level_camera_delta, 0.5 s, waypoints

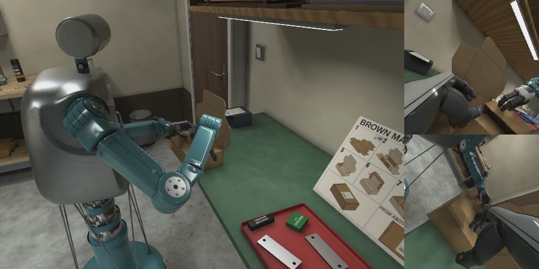R 5 569 939, 30 94 19, -45 -4 89, 61, tips 15 9 125, 21 85 125, 4 85 125. L -90 576 1125, 37 15 -92, -91 27 -32, 22, tips 21 -34 123, 21 -70 125, 6 -72 125. Base. Camera 1496, -2 46 89, 100 5 0

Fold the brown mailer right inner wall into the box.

R494502514507499489499t500499500i501496500m500500500 L499510498498499501508t494509501i500501500m498502500 B500500500
